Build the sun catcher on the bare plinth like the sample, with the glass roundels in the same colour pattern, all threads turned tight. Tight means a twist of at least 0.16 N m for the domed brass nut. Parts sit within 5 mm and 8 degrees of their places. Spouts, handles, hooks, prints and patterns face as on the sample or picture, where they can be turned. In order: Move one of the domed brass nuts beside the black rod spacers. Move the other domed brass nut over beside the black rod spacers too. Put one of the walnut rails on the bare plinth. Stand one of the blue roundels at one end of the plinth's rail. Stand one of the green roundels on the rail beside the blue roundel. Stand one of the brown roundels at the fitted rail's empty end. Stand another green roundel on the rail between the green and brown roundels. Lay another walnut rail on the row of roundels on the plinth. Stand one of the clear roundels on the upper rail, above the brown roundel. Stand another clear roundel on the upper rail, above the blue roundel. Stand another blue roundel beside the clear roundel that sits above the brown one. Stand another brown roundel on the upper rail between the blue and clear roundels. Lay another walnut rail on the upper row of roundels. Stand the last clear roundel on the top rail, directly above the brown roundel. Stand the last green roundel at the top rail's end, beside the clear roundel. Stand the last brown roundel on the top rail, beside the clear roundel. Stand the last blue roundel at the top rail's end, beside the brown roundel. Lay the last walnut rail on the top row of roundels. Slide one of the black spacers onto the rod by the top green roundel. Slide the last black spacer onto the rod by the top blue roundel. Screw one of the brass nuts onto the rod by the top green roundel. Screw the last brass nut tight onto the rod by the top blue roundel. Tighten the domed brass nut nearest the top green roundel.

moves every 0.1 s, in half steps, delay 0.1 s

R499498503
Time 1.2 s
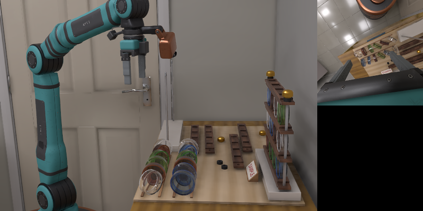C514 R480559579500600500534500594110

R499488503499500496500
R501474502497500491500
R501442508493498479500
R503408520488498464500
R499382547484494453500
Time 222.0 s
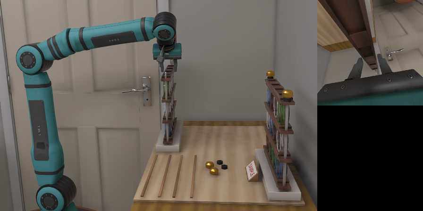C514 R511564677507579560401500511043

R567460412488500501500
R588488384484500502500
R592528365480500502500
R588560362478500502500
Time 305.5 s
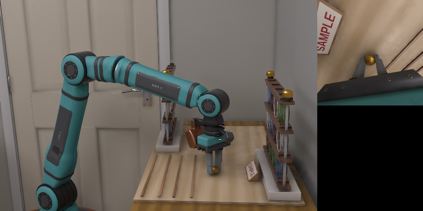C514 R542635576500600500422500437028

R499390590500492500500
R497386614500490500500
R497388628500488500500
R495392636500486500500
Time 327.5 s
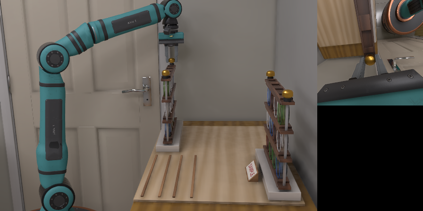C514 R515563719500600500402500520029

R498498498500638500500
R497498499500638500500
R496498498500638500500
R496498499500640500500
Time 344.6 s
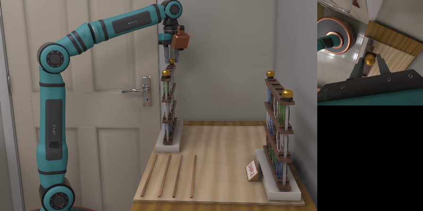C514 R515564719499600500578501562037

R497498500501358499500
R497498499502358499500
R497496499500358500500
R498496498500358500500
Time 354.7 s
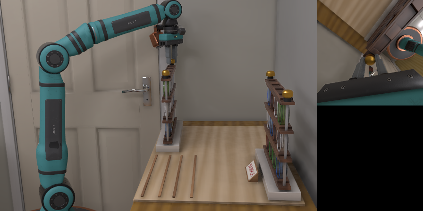C514 R514564719500600500427500432028

hold
hold
hold
R497498497500516500500
R497498497500530500500
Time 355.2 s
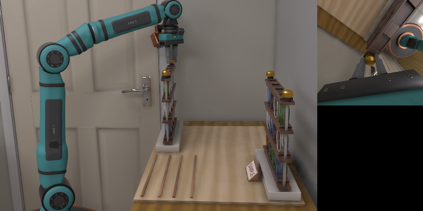C514 R515564719500600500424500435028

R497498497500530500500
hold
hold
hold
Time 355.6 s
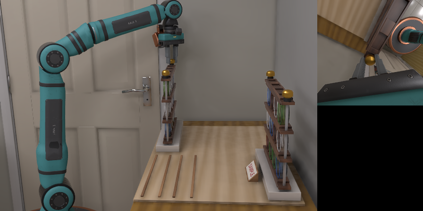C514 R515564719500600500417500445028

hold
R497498498500518500500
R497498498500530500500
R497498498500530500500
hold
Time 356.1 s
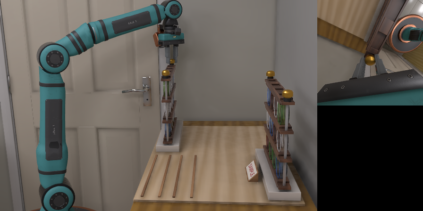C514 R515564719499600500412499453028

hold
hold
hold
R496496498500518500500
R496496498500530500500
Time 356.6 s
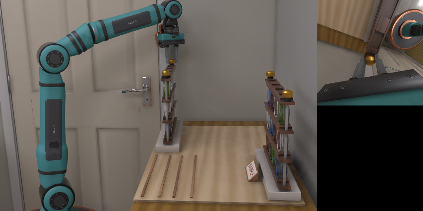C514 R515564719499600500410499457028

R496496498500530500500
hold
hold
hold
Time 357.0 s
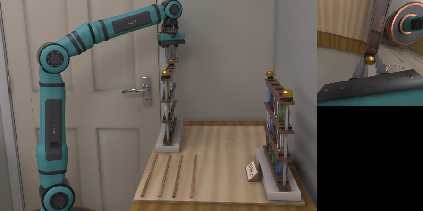C514 R515564719499600500405499469028

hold
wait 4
R496496499500518500500
R496496499500530500500
R496496499500530500500
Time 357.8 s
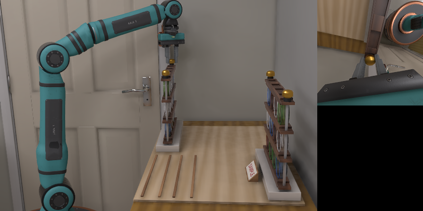C514 R515564719499600500404499473028

hold
hold
hold
hold
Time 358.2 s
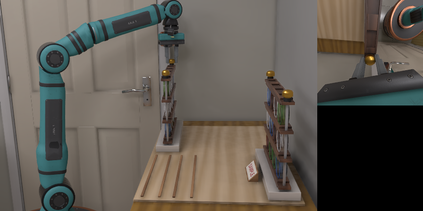C514 R515564719499600500402499483028

R496496497500504498514
hold
hold
hold
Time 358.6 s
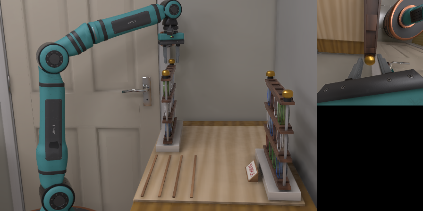C514 R514564719500600500401500484042

R498490500
R498474500
R496452489
R494432471500498500500
R490430436
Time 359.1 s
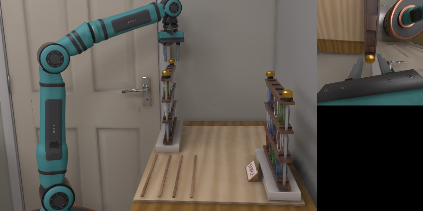C514 R514560718500600500401500484042

R487440393500496500500
R481458357
R475474336498496500500
R469486330498496500500
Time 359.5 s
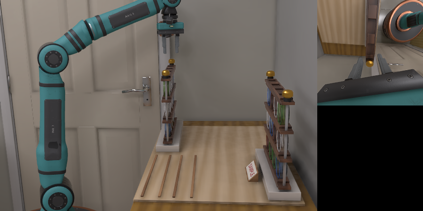C514 R513551701500600501402500483042

R460490328498494500500
R458492330498494500500
R460492327498494500500
R472494329498492500500
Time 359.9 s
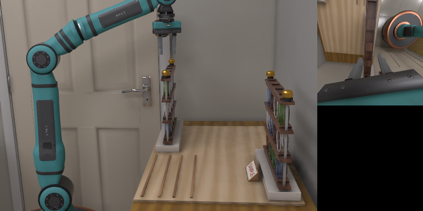C514 R507549674500600501402500480042

R482498326498488502500
R492512336498478502500
R498528355498464501500
R501548390498446499500
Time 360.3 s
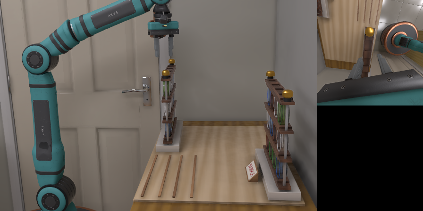C514 R505550647500600501404500471042

R500566435498428499500
R500570470498426499500
R499560490498438499500
R497540498498458499500
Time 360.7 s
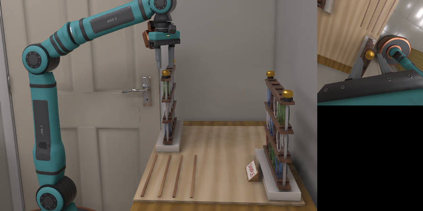C514 R505560636500600501421500439042

hold
hold
hold
hold
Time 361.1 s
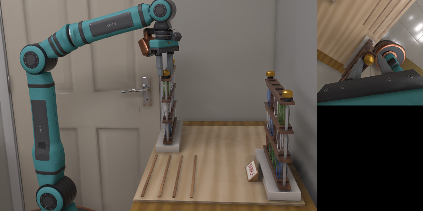C514 R505564635500600500430500428042

hold
hold
R500500503
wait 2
R499500501
hold
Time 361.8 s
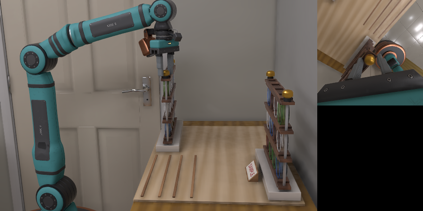C514 R505564636500600500430500429042

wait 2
R497498500500544500473
R497498500500590500500
R499498499500628500500
R498498499500642500500
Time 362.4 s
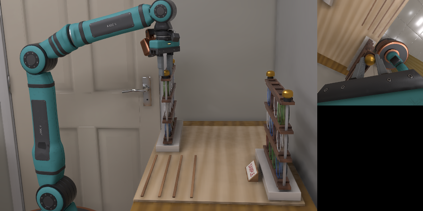C514 R505564636500600500413500451029

R498498499500644500500
R498498502500644500500
R498498502500644500500
R498498500500646500500
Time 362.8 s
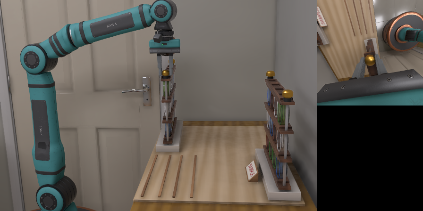C514 R505564636500600500404500529028

R498498501500646500500
R498498501500640500500
R497498500500614500500
R497498501500586500500
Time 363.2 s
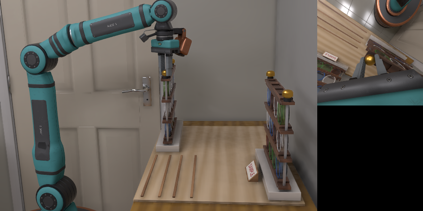C514 R505564636500600500454500589028

R497498501500564500500
R498498501500554500500
R498498502500550500500
R498498500500548500500
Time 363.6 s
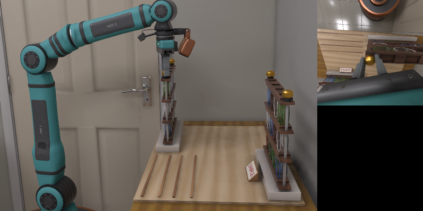C514 R505564636500600500490500600028

R498498500500548500500
R498498500500548500500
R498498500500548500500
R498498500500548500500
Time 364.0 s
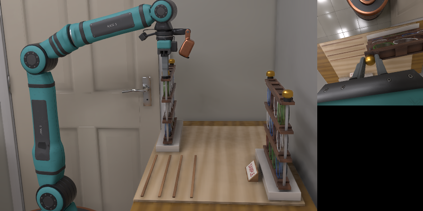C514 R505564636500600500517500599028

R498498500500548500500
R498498501500550500500
R498498501500550500500
R498498501500550500500
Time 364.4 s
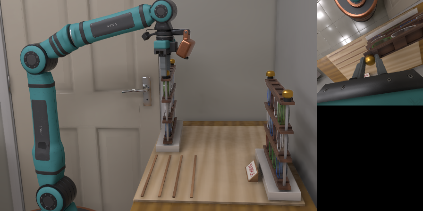C514 R505564636500600501543500590028

R498498501499548498500
R498498501499548498500
R498498501500548500500
R497498500500550500500
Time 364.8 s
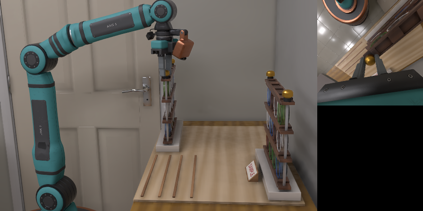C514 R506564636500600500566500575028

R497498500500550500500
R497498500500500500500
hold
hold
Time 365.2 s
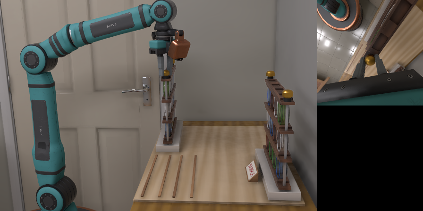C514 R506564636500600500577500563028

hold
hold
R499498501500500500500
R499498501500514500500
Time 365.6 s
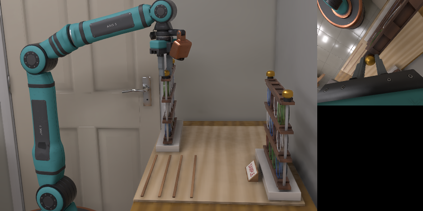C514 R506564636500600500573500568028

R499498501500526500500
R497498500500528500500
hold
hold
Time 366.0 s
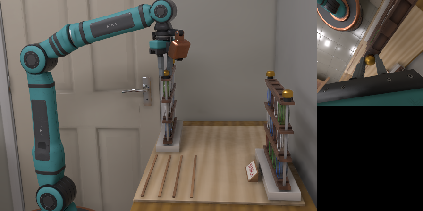C514 R506564636500600500581500559028

hold
hold
R497498500500518500500
R497498500500530500500
R497498500500530500500
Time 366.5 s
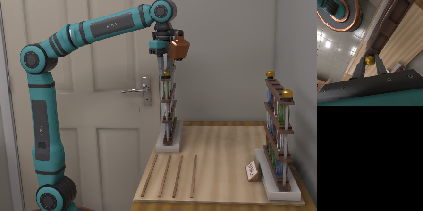C514 R506564636500600500583500555028

hold
hold
R497498501500504500500
hold
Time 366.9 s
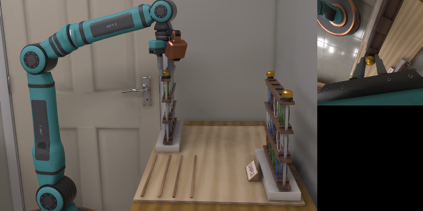C514 R506564636500600500589500547028

hold
R497498501500518500500
R497498501500530500500
R497498501500530500500
